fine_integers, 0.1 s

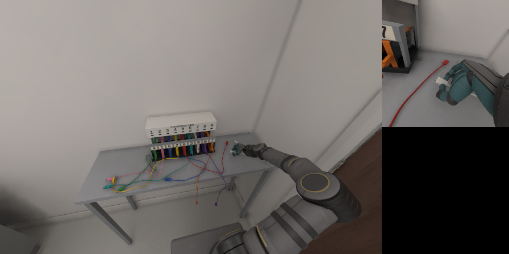R 516 -233 893, 24 48 -85, 90 -44 0, 3, tips 15 27 90, 16 48 91, 6 37 53. Base. Camera 25 140 1503, 79 -17 -59, -21 -98 0
51649,-23322,89339,-23496,-14580,-6817,331,1510,2694,9001,1590,4823,9109,563,3747,5297,0,0,0

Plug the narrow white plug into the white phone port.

51650,-23124,89529,-23493,-14198,-6814,0,1510,3294,8801,1617,4384,8899,564,3701,5309,9,-5,0
